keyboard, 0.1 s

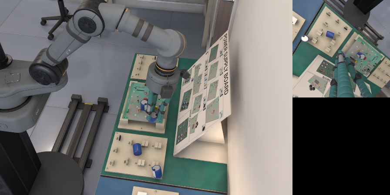R 28 856 720, -15 99 -5, -93 -12 34, 29. Base. Camera 1775, 0 73 68, 100 0 0

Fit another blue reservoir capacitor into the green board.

> a2 w4 e4 x5
